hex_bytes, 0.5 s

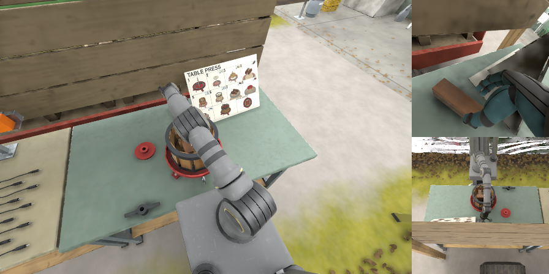R -148 670 670, -33 94 9, 71 19 67, 46, tips 13 10 105, 20 68 105, 5 68 105. Base. Camera 747, 0 82 57, 100 0 0

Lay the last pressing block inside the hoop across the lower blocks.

7908619A98067FB7E46E2800800800800800800800800800800800800
